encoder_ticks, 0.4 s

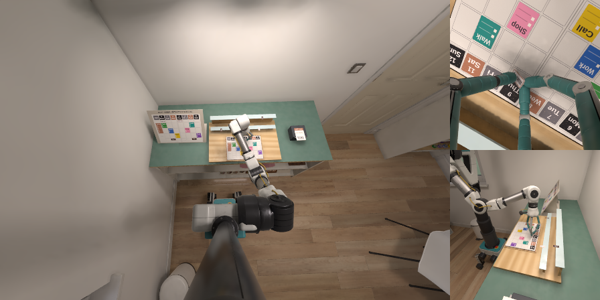R joints 29 4 -24 81 7 -109 -69, 585 -183 52, 0 -15 -99, -1 99 -15, 8, tips 0 -20 200, 5 2 198, -5 2 198. Torso joints 494. Base. Camera 34 -6 1194, 38 -1 -93, -2 -100 0
2383,2090,1770,2968,2122,802,1266,8,0,-20,200,5,2,198,-5,2,198,494,0,0,2048

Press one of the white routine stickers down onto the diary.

2368,2099,1852,2987,2216,827,1222,5,0,-19,200,2,2,198,-3,2,198,494,0,0,2048
